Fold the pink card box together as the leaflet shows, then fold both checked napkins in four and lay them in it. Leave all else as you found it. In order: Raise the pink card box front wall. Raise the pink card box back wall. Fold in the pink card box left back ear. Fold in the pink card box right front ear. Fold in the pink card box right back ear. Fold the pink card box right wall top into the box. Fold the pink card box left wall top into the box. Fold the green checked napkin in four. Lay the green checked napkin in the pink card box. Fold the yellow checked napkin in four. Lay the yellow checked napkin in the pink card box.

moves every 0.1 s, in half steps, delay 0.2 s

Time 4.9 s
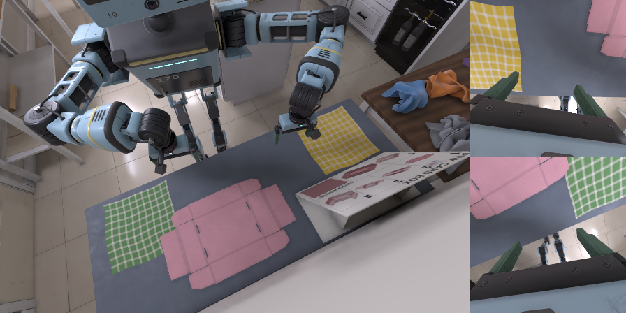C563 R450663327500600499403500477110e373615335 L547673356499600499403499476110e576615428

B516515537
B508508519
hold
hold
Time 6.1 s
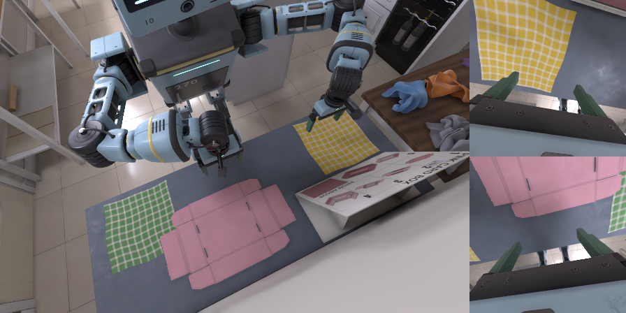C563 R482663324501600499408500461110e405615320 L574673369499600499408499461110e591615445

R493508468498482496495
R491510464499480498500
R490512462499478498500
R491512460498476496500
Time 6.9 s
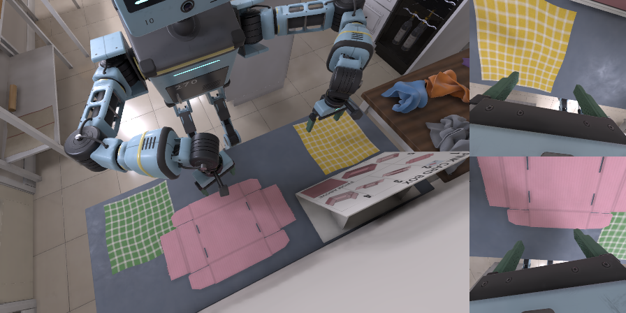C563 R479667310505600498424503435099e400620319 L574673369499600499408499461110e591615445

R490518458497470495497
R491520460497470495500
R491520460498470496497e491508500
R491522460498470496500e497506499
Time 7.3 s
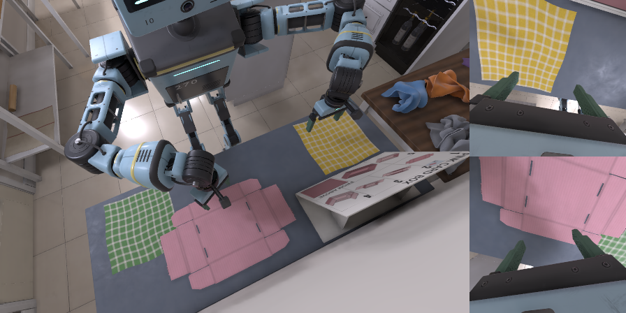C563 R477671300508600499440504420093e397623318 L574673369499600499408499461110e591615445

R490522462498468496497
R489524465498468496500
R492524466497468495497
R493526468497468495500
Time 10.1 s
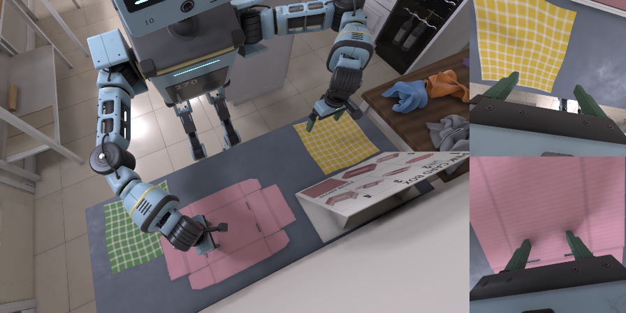C563 R470702274519598509540500408070e402641319 L574673369499600499408499461110e591615445

R500514500
hold
hold
R500510500 L487500497500506500500
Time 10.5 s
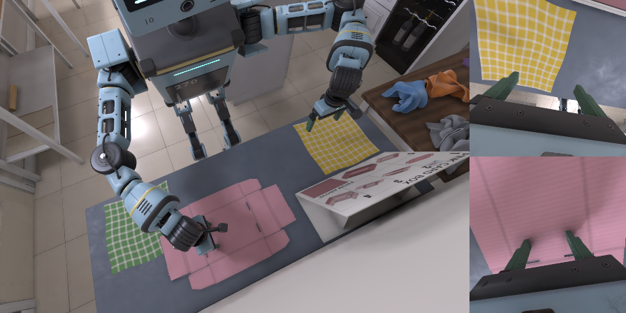C563 R470702274519598508540500408070e402641320 L574673369499600499408499461110e591615445

R501506502 L474500497500514500500
R500506509 L467500496500518500500
R502506517 L463502498500518500500
R500506522 L459502498500520500500
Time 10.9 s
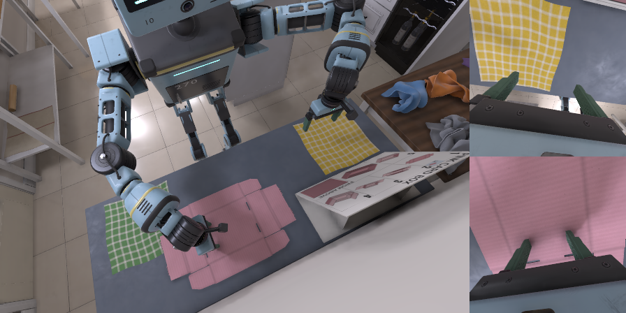C563 R470702274519598508540500408070e402641320 L571673369499600499406499465110e591615444

R500506527 L456502497500522500500
R499506530 L455502495500524500500
R496506533e475500499 L453502496500526500500
R495506536e472496498 L450504498501526502500
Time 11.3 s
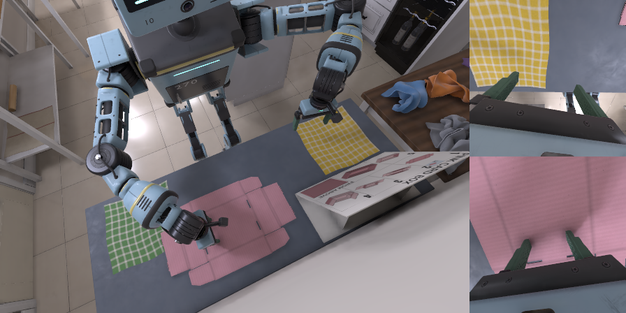C563 R470702278519598508540500408070e398641319 L561673368500600499402499482110e590614441

R495506538 L449506496501528502500
R495506538 L446508495500530500500e491488469
R493506539 L445506494500530500500
R493506544 L446508495500530500500
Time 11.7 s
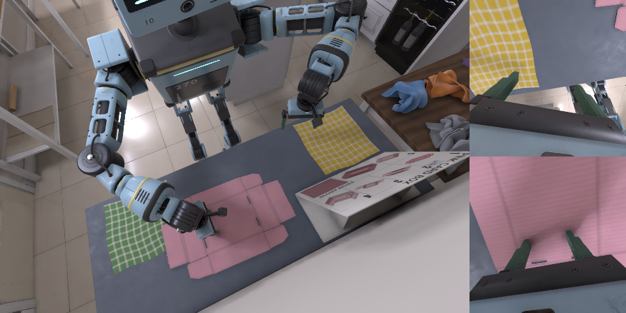C563 R469702286519598508540500408069e392641319 L550674368499600499400499503110e589614436

R493506544 L446510495500530500500
R495506545 L447512493500530500500
R495506545 L447512493500532500500
R496506547 L445512494500532500500
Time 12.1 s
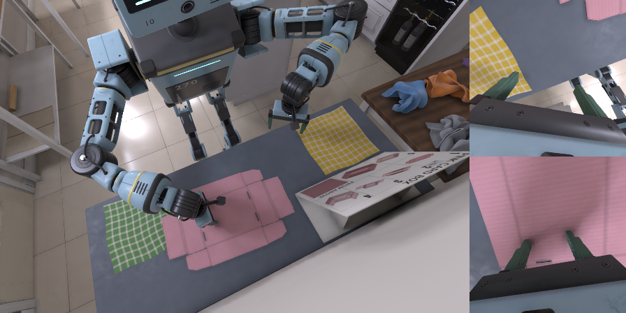C563 R468702294519598508540500408070e387641319 L539676367500600499403500523110e587612428

R496506547e483496502 L447514493500532500500
R498506546 L449516492500532500500
R502506544 L450516494500530500500
R503504543 L452518493501530502500e476502456
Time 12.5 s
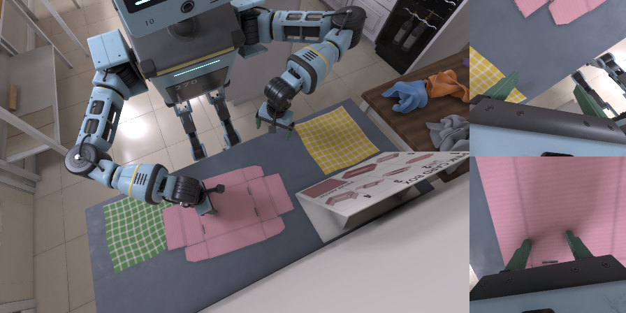C563 R467702304519598508540499408070e382641320 L526679365500600500413500549110e583612418

R507504541 L454518492501530502500e478500460
R512504538 L455518491500528500500e474506457
R514504538 L456520493500528500500e476508461
R517504534 L461520493500528500500e475506463
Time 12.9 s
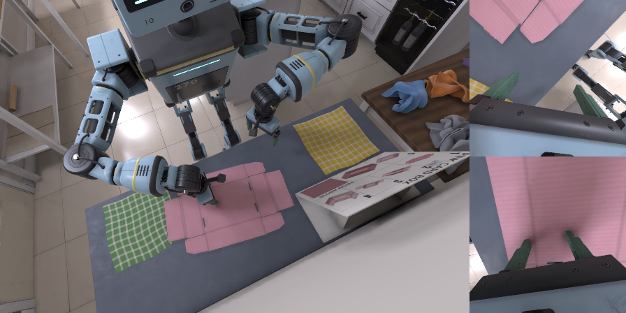C563 R468702313519598508540499408070e381641320 L515683364500600500426500568110e578612408

R518504531 L462518492500526500500
R521504530 L464518491498524501500
R524504526 L467518492498522501500
R527504522502500499500 L471516492500522500500
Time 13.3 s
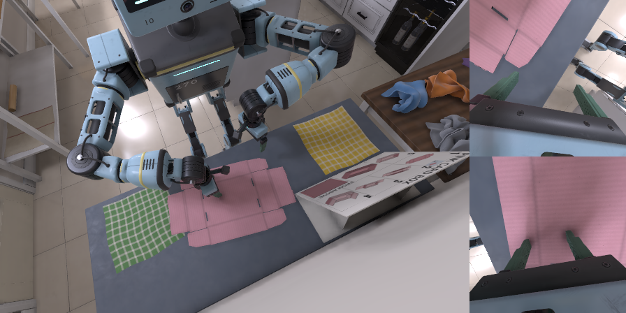C563 R471702320519598508540499408070e384641320 L506687362500600500442500581110e573614400

R525504519 L472516494500520500500
R524504517 L475516495500516500500
R523504515 L482514495500514500500
L490508498
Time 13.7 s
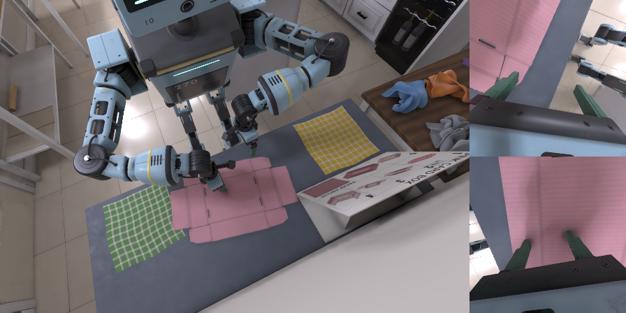C563 R476702324519598508540499408070e388642319 L501691361500600500454500589110e568617394

R505504502 L496502500500504500500
hold
hold
R503496501 L499500471500502500500
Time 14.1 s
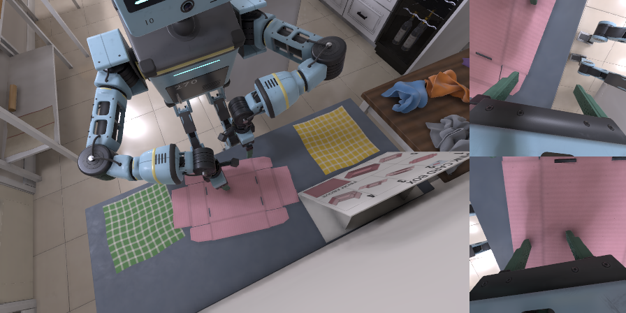C563 R478702326519598508540500408070e391643319 L498692360500600500460500592110e566618391

R501490497 L497502444498508501500
R496490479500506500500 L496506437497510499500e472502476
R490496462500512500500 L494506443497510499500
R489498456500514500500 L495506449497508499500
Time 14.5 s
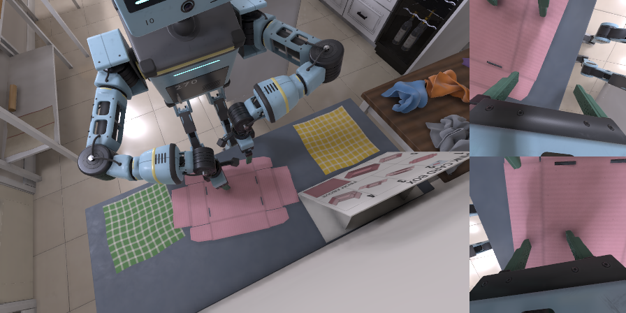C563 R479701326519598508539500408070e391642319 L497693353500600499464501593110e564619389

R490500453500514500500 L498510456497508499500
R491500455500514500500 L497514463497510499500
R489500456500514500500e493492499 L497514468497510499500
R489500456500514500500 L496516475497510499500
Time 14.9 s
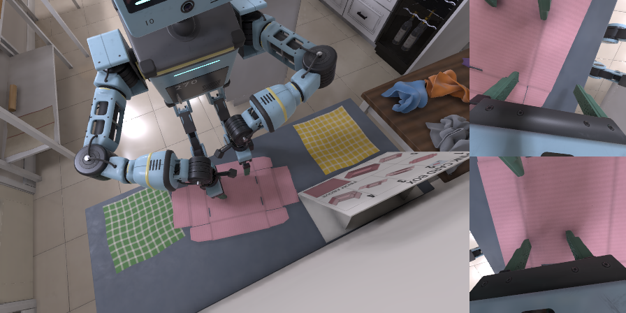C563 R476701316520598506529500404070e389642319 L496695342501600498470502595110e559620385

R490500458500512500500 L499518480497510499500
R496504475500508500500 L498522487497510499500
R498506492 L498520492497508499500
R500508500 L501516497
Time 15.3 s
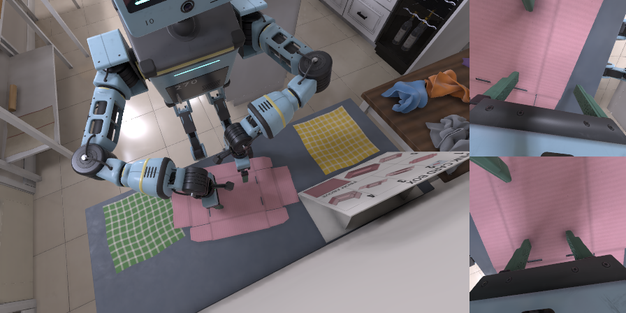C563 R474701307520598505520501402070e388641319 L496698337501600496478504597110e556623383

R500508500 L500512500498502501500
R500508500 L500510500
R500510500 L500510500
R500510500500500500500
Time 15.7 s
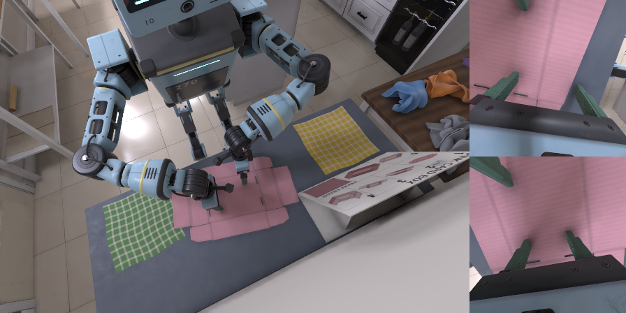C563 R474702307520598504519500402070e388642319 L496701336501600495481505598110e555625382

hold
hold
L502502499
L502504499
hold
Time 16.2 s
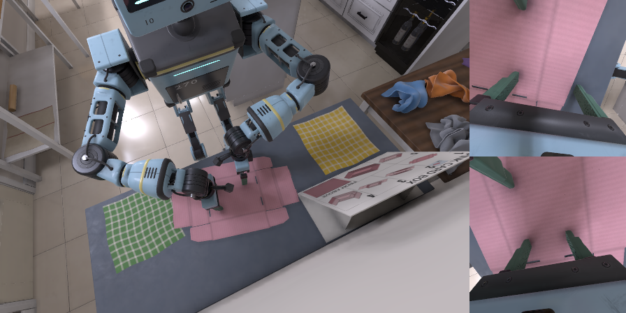C563 R474702307521598504519500402069e387642319 L495703336501600495481506598110e555626382

L499502498
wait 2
L499502498500500500497
L499502498500500500496
hold
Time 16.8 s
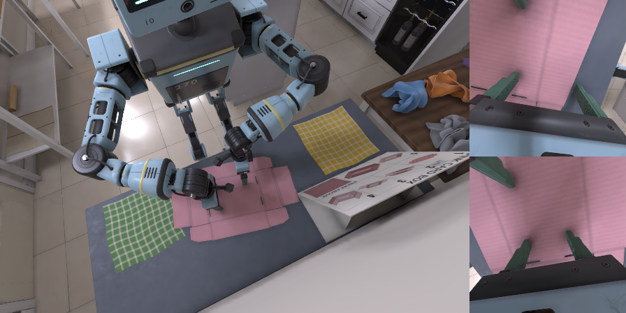C563 R474702307520598504519500402069e387642319 L496703336501600495481505598110e555626382

L502500499500498500497
hold
L501500497498500501497
hold
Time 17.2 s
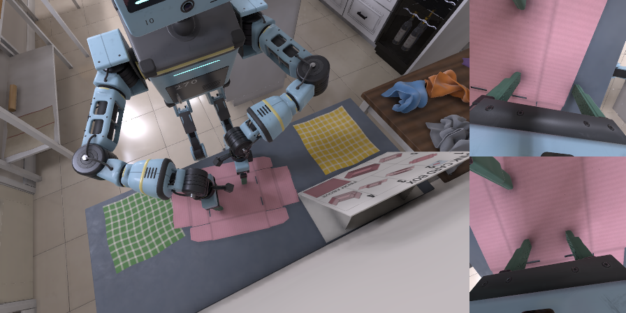C563 R474702307521598504519500402069e387642319 L495703336501600495481505598103e555626382

L500502500500500500497
L500502500
L500500500500500500497
hold
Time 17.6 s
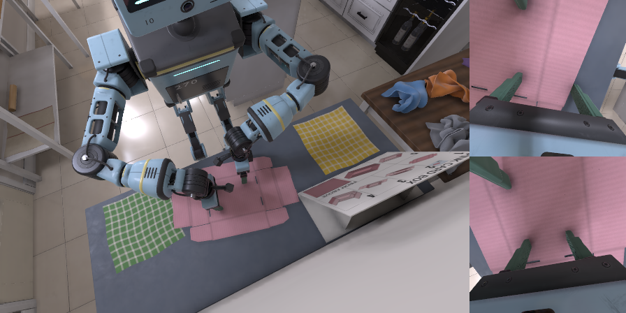C563 R474702307520598504519500402069e387642319 L496703336501600494481506598097e555626382

L501500497500500500497
hold
L501502497500500500497
hold
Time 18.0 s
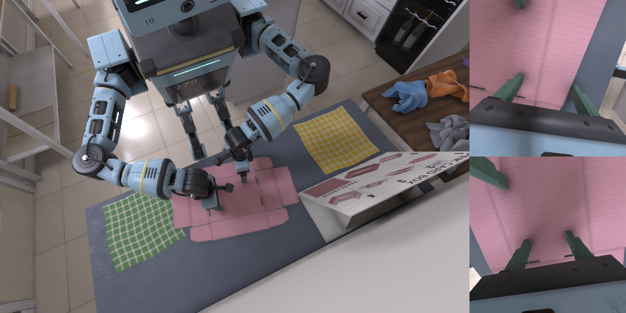C563 R474702307521598504519500402070e387642319 L496703336501600495481505598091e555626382

L501500497500500500497
hold
L500500496499500498497
Le497492499
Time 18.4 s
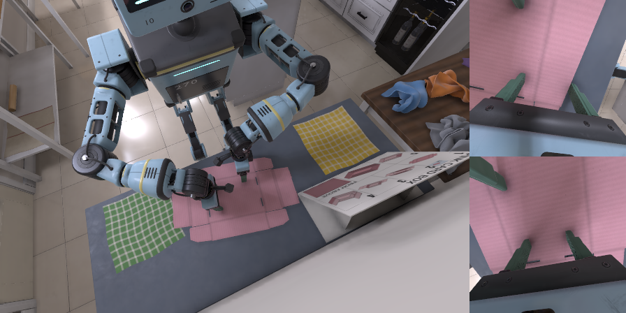C563 R474702307521598504519500402070e387642319 L496703337501600495481505598086e555626382

hold
hold
hold
L500498496
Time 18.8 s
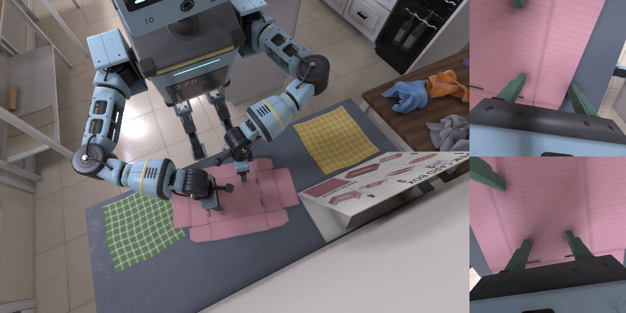C563 R474702307521598504519500402070e388642319 L496703337501600495481505598084e555625382

L500494496
L500492496
L500490496
L502486495
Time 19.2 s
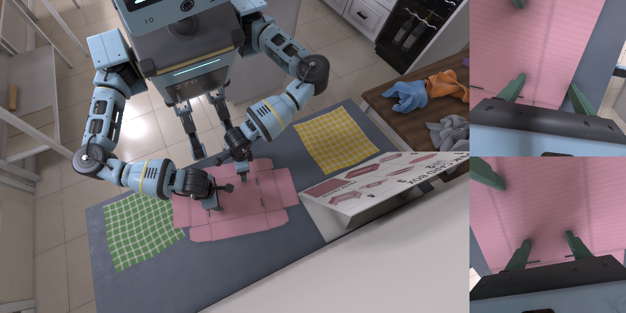C563 R474702307521598504519500402070e388642319 L496703336502600496481505598084e555625382

L503486496498500501497
L501484497
L500484496500500500497
L501484493
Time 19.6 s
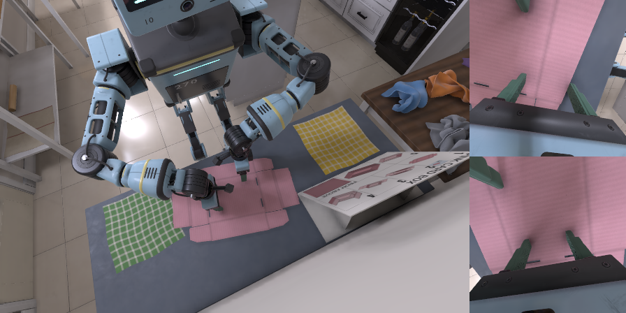C563 R474702307521598504519500402070e388642319 L496700336501600495481506598080e555624382

L501484493500500500497
L503484492
L502486490500500500497
L502486490
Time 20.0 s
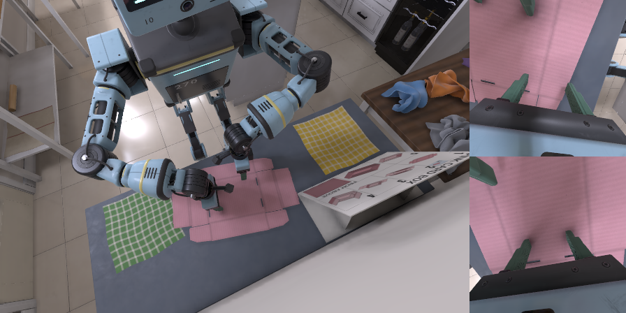C563 R474702307521598504519500402070e388642319 L496696335501600494481506598074e555622382

L502486490
L503486487
L503488487
hold
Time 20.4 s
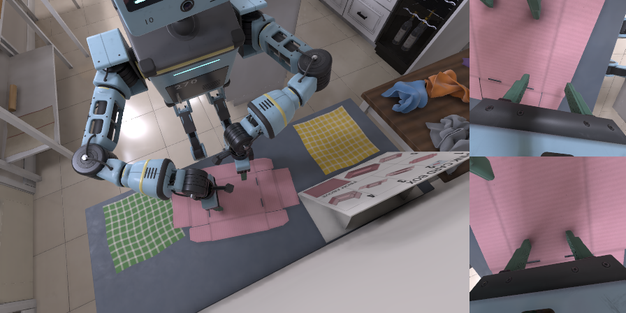C563 R474702307521598504519500402070e388642319 L496693333501600494481506598071e555621382

L501498497500498500503
hold
L500500500500500500497
hold
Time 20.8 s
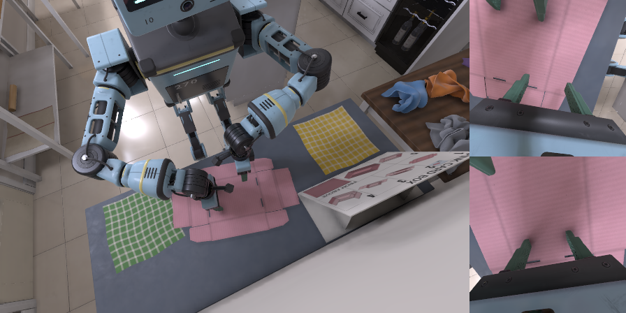C563 R474702307521598504519500402070e388642319 L497691331501600495481506598073e554620382

hold
hold
L498506505500500500510
L495510512501500502520e500498500
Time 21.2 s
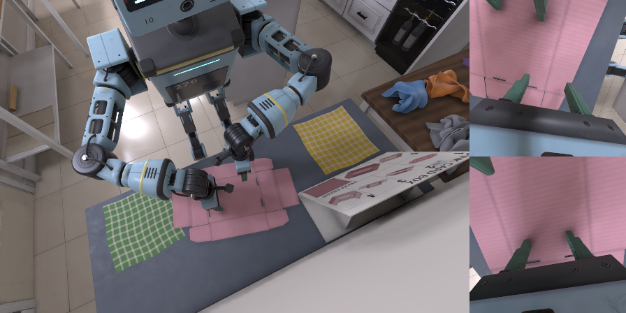C563 R474702307521598504519500402070e388642319 L496691331501600494481506598070e554620382

L493514513503502501500
L494516510502502499510
L495520507
L498524505500500500510
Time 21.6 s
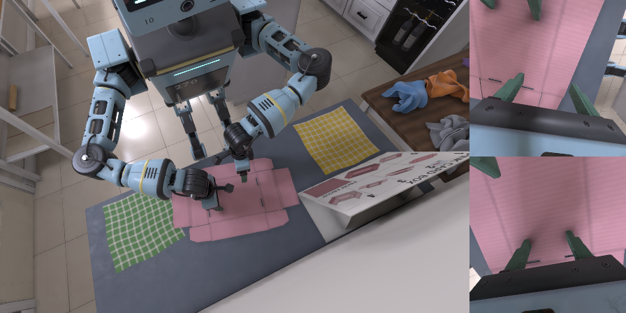C563 R474702307521598504519500402070e388642319 L496693333501600495481505598090e554620382

L499526503
L498528501
L499522498500502500500
L501518497
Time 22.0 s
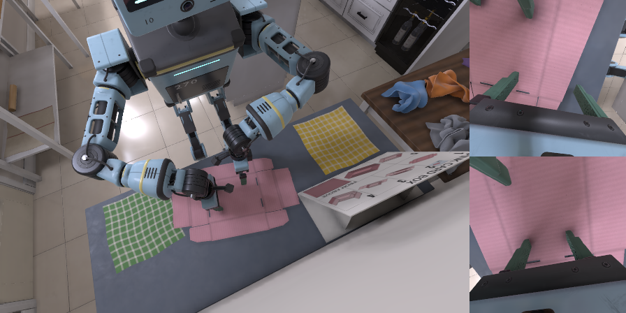C563 R474702307521598504519500402070e388642319 L495698335501600496482505598110e554623382

L501516497
L499514498
L500508496
L501502493
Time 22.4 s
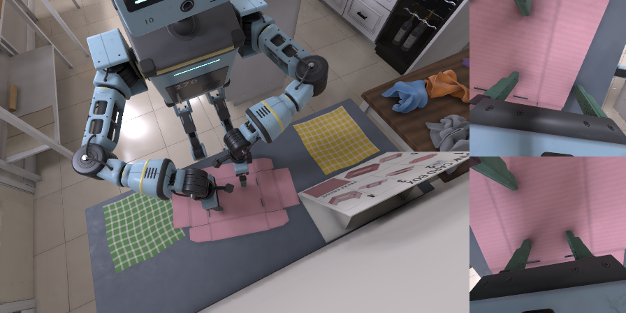C563 R474702307521598504519500402070e388642319 L495702334501600496483505598110e553626381

L504500489
L503500492
L502500495
hold
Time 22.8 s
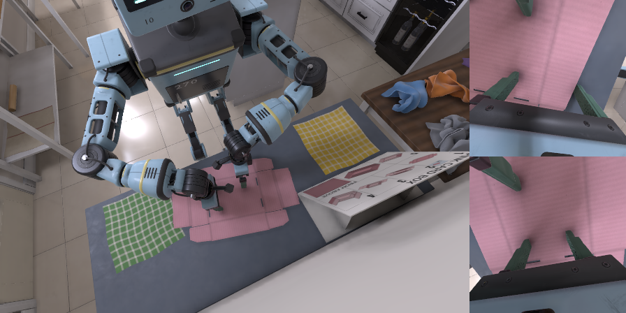C563 R474702307521598504519500402070e388642319 L495703333501600496482504598110e553626381

R500510504
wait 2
L501498493
L502494490496500500500
L502488490493498499500
L501482488491498500500
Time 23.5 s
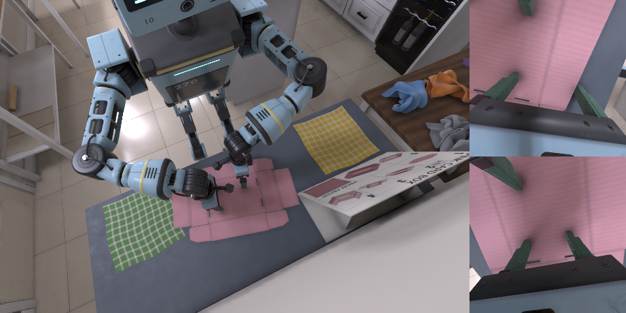C563 R474702307521598503519499402070e388642319 L495703333501600496483504598110e553627381

L500478487488500499500e504478503
L500476487486500498500
L500476491483498497500
L503474492481498498500
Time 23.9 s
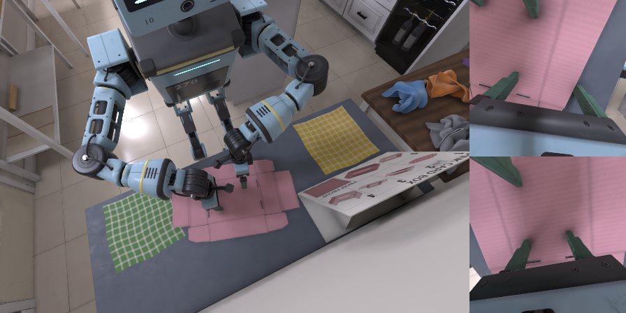C563 R474702307521598504519500402070e388642319 L495700331502600490483510598110e553624381

L503472492481500498500
L502470490482500495500
L502472490482500495500
L501474488483500497500
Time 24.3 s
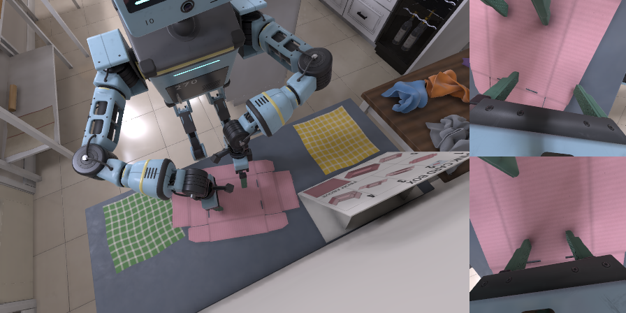C563 R474702307521598504519500402070e388642319 L496694329504597477483523596110e555619383

L503478487485500496500
L504480489487500497500
L501488493493500499500
Le501492502
